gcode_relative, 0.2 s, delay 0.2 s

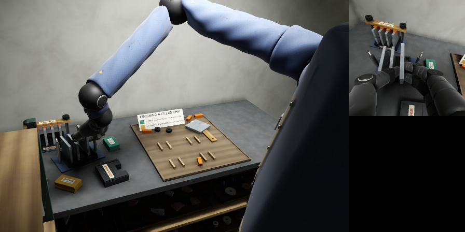R 894 -145 993, 63 -36 -69, -44 -90 6, 4, tips 0 -26 175, 15 0 175, -15 1 175. Camera 97 611 1654, 41 -78 -46, -87 -49 5

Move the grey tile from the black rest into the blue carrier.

G91 G1 X15.7 Y-6.3 Z-2.8 A-0.4 B-3.1 C0.9 S0.0
